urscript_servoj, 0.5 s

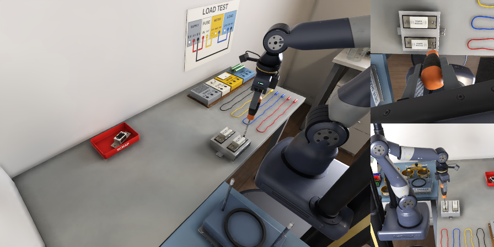R joints -17 -9 115 0 72 0, 282 70 217, 3 1 -100, 30 -95 0, 29. Torso joints 451. Base. Camera 51 693 637, 50 -57 -65, -72 -69 5
servoj([-0.3039, -0.1643, 2.0109, -0.0037, 1.2628, -0.0020])
rq_move(188)
set_torso([0.451])
set_base([0.000, 0.000, 0.0000])

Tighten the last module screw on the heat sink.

servoj([-0.3189, -0.1573, 2.0120, -0.0209, 1.2650, 0.6006])
rq_move(254)
set_base([0.000, 0.000, -0.0001])
